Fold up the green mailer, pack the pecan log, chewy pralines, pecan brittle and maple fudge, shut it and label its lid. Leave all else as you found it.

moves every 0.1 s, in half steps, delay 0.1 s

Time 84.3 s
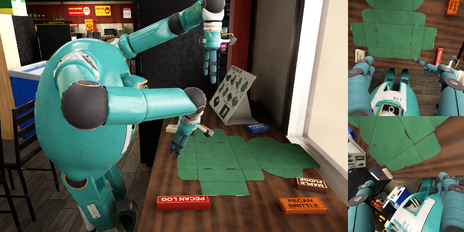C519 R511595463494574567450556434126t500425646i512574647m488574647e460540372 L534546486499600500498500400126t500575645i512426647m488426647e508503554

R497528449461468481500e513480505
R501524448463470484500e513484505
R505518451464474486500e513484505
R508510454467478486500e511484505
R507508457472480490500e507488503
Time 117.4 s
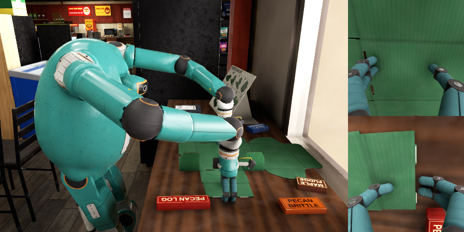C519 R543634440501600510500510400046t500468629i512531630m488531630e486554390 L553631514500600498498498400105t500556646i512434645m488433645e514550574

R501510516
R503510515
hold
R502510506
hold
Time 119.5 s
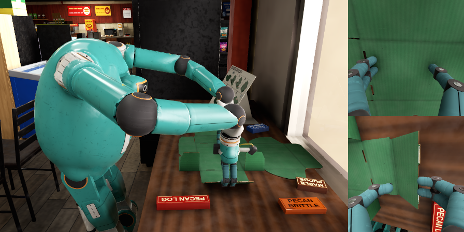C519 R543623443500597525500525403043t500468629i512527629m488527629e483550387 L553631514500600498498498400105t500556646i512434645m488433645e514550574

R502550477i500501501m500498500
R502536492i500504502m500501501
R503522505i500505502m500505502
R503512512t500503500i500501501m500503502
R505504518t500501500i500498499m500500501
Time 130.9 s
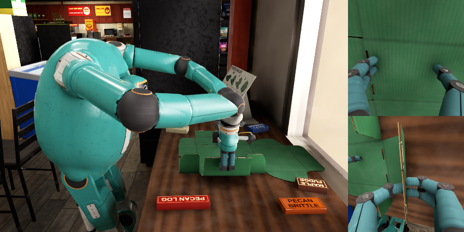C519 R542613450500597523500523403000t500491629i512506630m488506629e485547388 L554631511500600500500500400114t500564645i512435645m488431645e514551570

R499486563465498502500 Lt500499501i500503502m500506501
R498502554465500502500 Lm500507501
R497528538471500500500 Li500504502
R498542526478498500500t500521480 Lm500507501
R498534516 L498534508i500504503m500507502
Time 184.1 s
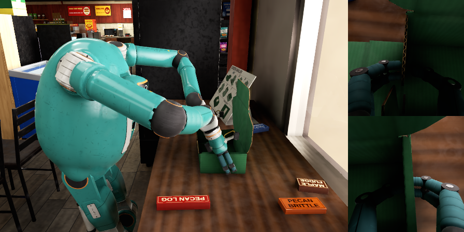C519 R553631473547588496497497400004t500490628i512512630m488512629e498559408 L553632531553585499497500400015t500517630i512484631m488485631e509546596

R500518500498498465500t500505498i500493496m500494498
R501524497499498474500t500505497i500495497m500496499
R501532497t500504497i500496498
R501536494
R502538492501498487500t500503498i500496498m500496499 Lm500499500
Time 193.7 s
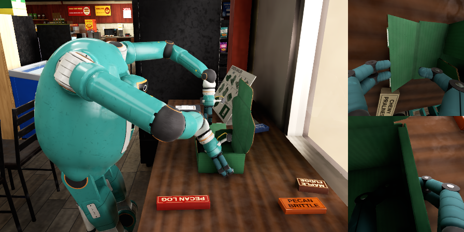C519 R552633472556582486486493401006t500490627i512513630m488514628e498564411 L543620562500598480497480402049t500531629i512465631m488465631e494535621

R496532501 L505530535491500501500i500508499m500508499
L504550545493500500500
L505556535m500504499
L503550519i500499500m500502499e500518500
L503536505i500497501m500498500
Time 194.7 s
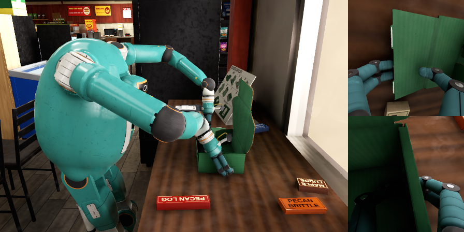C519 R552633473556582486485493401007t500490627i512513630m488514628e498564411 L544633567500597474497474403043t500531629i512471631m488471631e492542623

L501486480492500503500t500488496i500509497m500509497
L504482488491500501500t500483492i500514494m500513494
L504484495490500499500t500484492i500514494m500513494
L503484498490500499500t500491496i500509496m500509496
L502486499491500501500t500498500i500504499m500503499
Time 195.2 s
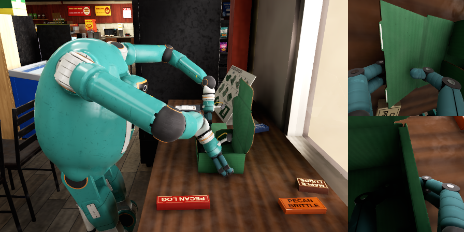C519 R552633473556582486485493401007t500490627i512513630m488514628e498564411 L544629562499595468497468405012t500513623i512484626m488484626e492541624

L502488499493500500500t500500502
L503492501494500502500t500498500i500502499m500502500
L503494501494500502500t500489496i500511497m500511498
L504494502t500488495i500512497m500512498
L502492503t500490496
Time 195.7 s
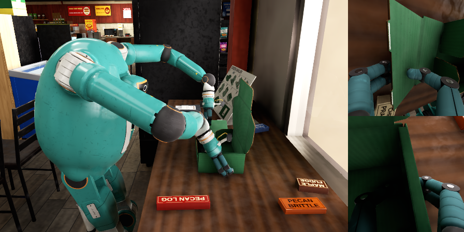C519 R552633473556582486485494401007t500490627i512513630m488514628e498564411 L543625562499592462497461408004t500509623i512488626m488488626e490541626

L502492503500500500500t500492498i500510497
Lt500495500i500508496m500508496
Lt500499502i500505497m500505498
Lt500498501i500506496m500505497
Lt500492497i500511493m500510493
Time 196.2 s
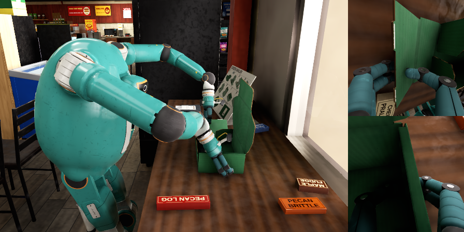C519 R552633473556582486485494401007t500490627i512513630m488514628e498564411 L543623562499592461497461408001t500508625i512489630m488489630e489540626

L503500501t500488493i500515490m500514490
L503492493503500501500
L503482486506500501500t500486492i500517489m500516489
L502466467514502500500
L501456451523502499500
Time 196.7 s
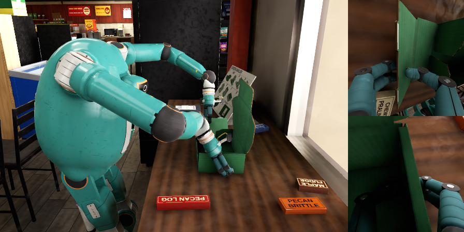C519 R552633473556582486485493401007t500490627i512513630m488514628e498564411 L543621560499593463498463407000t500507625i512490629m488490629e490539626

L501456444531500499500m500515490
L501464441533500499500
L503474443532500500500
L502482446531500499500e548472424
L501496451531500499500
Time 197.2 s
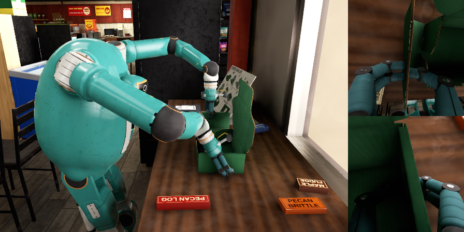C519 R552633473556582486485493401006t500490627i512513630m488514628e498564411 L543610548500600491497491400000t500507626i512491629m488491629e501530613

L503510457529500500500
L503534469523500502500
R496534501 L503550479517500500500t500488492i500512493m500512494
L504540488t500495496i500505498m500505498
L504520492501500502500t500499498i500501500m500501500
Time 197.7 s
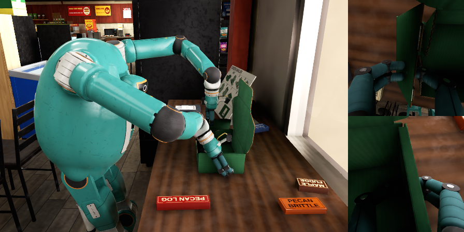C519 R552633472556581486485493401006t500490627i512513630m488514627e498564411 L542614542501599514497515401003t500509629i512489629m488489629e510528595

R496532501 Lt500500497i500499500m500499500
L504506495t500501497i500498500m500498500
Li500498500m500498500
Li500498500
Lt500500499m500499500
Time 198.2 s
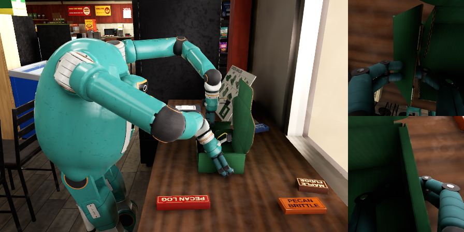C519 R552633473556582486485494401007t500490627i512513630m488514627e498564411 L543615541501599514497514401008t500512627i512487629m488486629e510529594

L504502499497500499500t500505500i500496500m500496500
L504484502486500500500t500512502i500488501m500488501
L503464508475500502500t500512502i500487501m500487501
L504454517469500501500t500508502i500489500m500488501
L504450524467502501500i500494500
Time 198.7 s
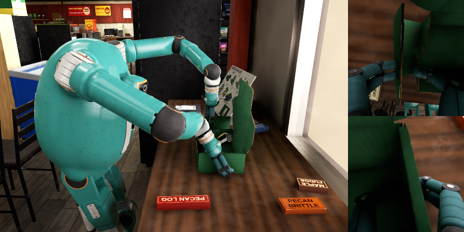C519 R552633473556582486485494401007t500490627i512513630m488514627e498564411 L543610542500600502497502400030t500522628i512475631m488475630e508528600

L504442517466502503500t500509502i500493500m500493500
L502438511468500502500t500505501i500499500m500499500
L501468538479500502500t500508501i500497500m500498501
L500506572491500501500t500504499i500499500m500499500
L504522592m500499500e457502551
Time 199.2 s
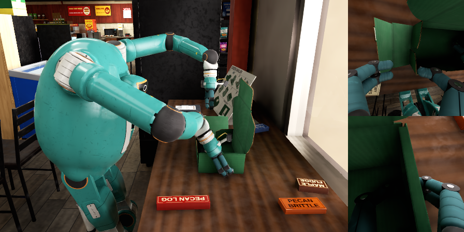C519 R552633473556582486485494401007t500490627i512513630m488514627e498564411 L543597549500597477497477403045t500531630i512469630m488468631e497525617

L506520595501500502500e460498541
L508516594e463498535
L510510587503500501500
L508508555
L505506518
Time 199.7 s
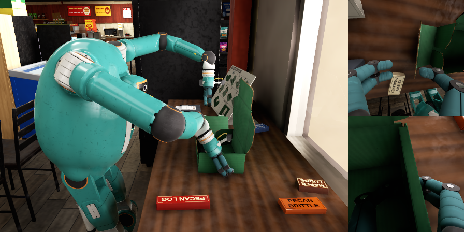C519 R552633473556582486485493401007t500490627i512513630m488514627e498564411 L544601573500597477497477403048t500533629i512468630m488468631e486525628

hold
hold
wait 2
L504500499
L507500500
L509500499
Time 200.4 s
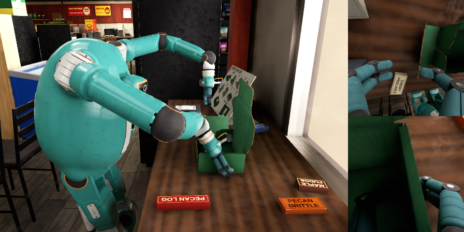C519 R552633473556582486485494401007t500490627i512513630m488514627e498564411 L544601574500597477497477403048t500533629i512468630m488468631e485525629

L506502498
hold
hold
L502540525496500501500
L503578544489500502500
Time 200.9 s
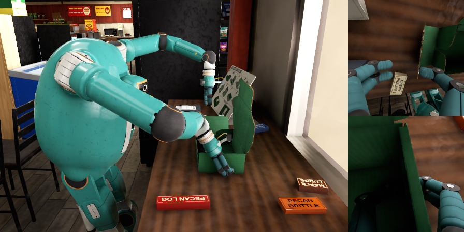C519 R552633473556582486485494401007t500490627i512513630m488514627e498564411 L544601574500597477497477403048t500533629i512468630m488468631e486525628

L504600524481500503500
L505598487474500501500
L505574453476500500500
L506544433478500500500
L507518428476498497500
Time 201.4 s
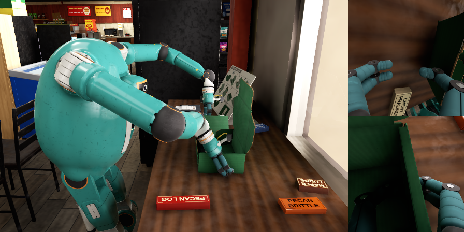C519 R552633473556582486485493401007t500490627i512513630m488514628e498564411 L545623572498591459497459409048t500533629i512468630m488468631e486539630

L505508432472496495500
L505496436470494491500e495522503
L509488434471492488500t500501501e495518503
L511480430478490488500
L512476425487488487500
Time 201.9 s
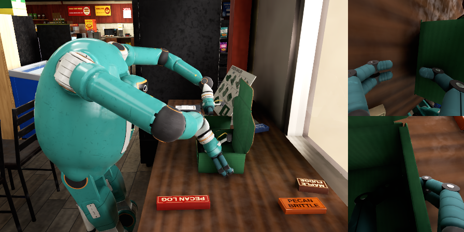C519 R552633473556582486485493401007t500490627i512513630m488514627e498564411 L546622553507578438498438422048t500533629i512468630m488468631e486546629

L516474419496486483500
L516476419505486482500m500501500
L516484431510486483500t500500501e549438458
L517492443513488484500e550436449
L516498448516490484500t500499500i500501500m500501500e543456449
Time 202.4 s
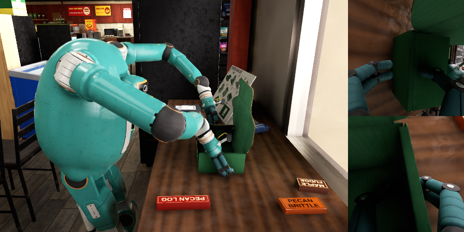C519 R552633473556582486485493401007t500490627i512513630m488514627e498564411 L549616534527576440497439421047t500532629i512468630m488468631e493539623

L514508459522492490500m500501500e537486451
L517518472530492492500t500498500i500503500m500503500e537500451
L516520484535494495500t500496500i500502500m500502500
L514522488537498497500t500495499m500505499
L512522492538500499500
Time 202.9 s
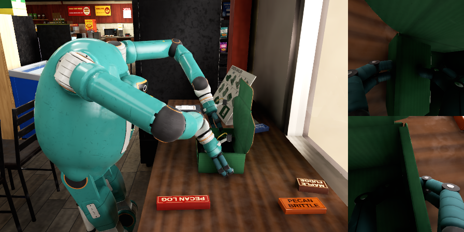C519 R552633473556582486485493401007t500490627i512513630m488514627e498564411 L552618527536586463497461408044t500529629i512470630m488467631e503533610

L507522496538498499500t500498500i500502499
L506526498538498499500t500500501
L504532499536500500500t500500501
L504540502530500502500t500499501i500503500m500504500
L502546506520498501500
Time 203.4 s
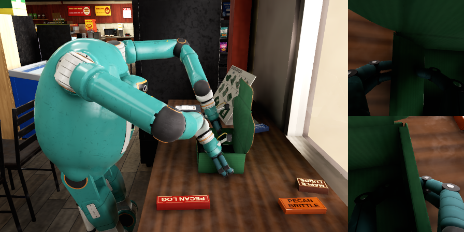C519 R552633473556582486485493401007t500490627i512513630m488514627e498564411 L553624527538592493496494400040t500527628i512470630m488470630e510532594

L501544509t500497500i500504499
L503536508t500496500i500504499m500504500e502516492
R494532499 L503522508498500501500t500496499i500504499m500504499
L503510508494500502500t500496499i500504500m500505499
L504506509489500502500t500496499i500504500
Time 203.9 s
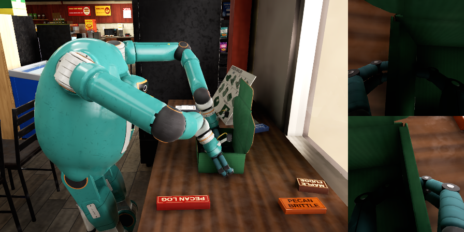C519 R552633473556582486485493401007t500490627i512513630m488514627e498564411 L553631529538592497497498400033t500524628i512474629m488474629e512536589

L503504508487500502500t500494498i500504499m500504499
L503502508487500502500t500493498i500504499m500504499
L503500508487500502500t500493498i500504499m500505499
L504500509486500500500t500493497i500504499m500505499
L504500509488500501500t500491496i500504499m500505499
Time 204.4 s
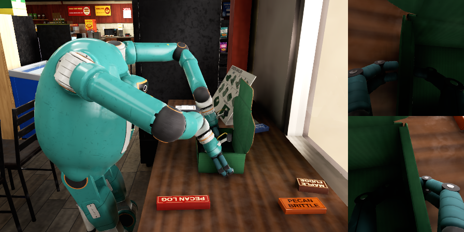C519 R552633473556582486485493401007t500490627i512513630m488514628e498564411 L553631530537592486497486401024t500521629i512480628m488479629e510537596

L503502508502500499500t500490496i500505499m500506499
L503504505519498497500t500489495
L503504505530498494500t500488494i500505499m500507498
L503504508530498492500t500487494i500506498m500508497
L503506508522498493500i500508497
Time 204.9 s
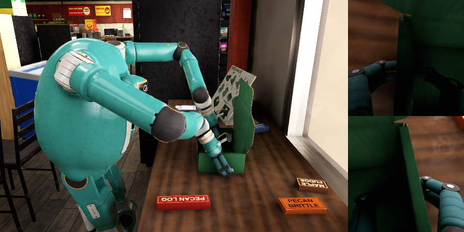C519 R552633473556582486485493401007t500490627i512513630m488514628e498564412 L553631530540591495496496400023t500520629i512480630m488480630e510536594

L504506509511500498500t500487494i500509496m500509496
Li500510495m500510495
hold
Lt500486493m500510495
hold
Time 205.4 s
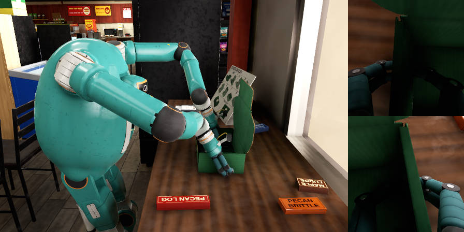C519 R552633473556582486485493401007t500490627i512513630m488514628e498564412 L553630530543590500496502400021t500519628i512481630m488481630e512536590

L503506508491500504500t500486493i500510494
L502506506478500507500t500486493i500511494m500511494
L502504506472500509500t500486494i500511495m500511495
L502502503472502509500t500487493i500510496m500511495
L503502501491500504500t500487493i500510497m500511496e495496511
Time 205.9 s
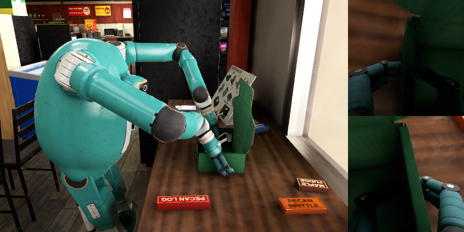C519 R552633473556582486485493401007t500490627i512513630m488514627e498564411 L553631531538591486497486401010t500513627i512486627m488485628e509537597

L503502498517500496500t500487492i500510496m500512495
L501502494529500493500t500488493i500510496m500512495
L501502494530500492500t500487492i500511495m500513494
L502502496520498494500t500487492i500513494m500514493
Lt500486492i500514493m500514493
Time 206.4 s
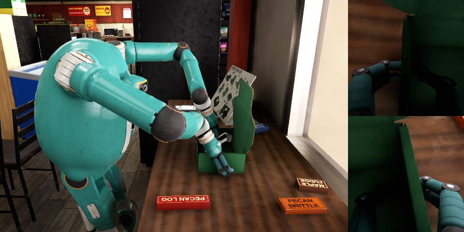C519 R552633473556582486485493401006t500490627i512513630m488514627e498564411 L553631532542591500496502400004t500509627i512487629m488487629e511536592

Lt500486491i500515492m500515492
hold
hold
L506506498499502488500t500489494i500512494m500512494
L506510498497502473500t500493496i500509495m500509495
L507514500494502466500t500495498i500507497m500507497
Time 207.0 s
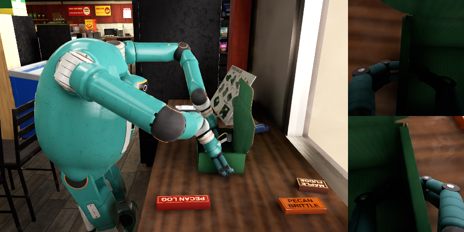C519 R552633473556582486485493401007t500490627i512513630m488514627e498564412 L553631532545589501497503400004t500509627i512487629m488488629e511537591

L509516499494502466500t500496499i500506497m500506498
R494534502 L509520499496502476500t500497499i500505497m500505499
L506528498t500497498i500504498m500504499
L507532500
L507532500t500498498i500504499
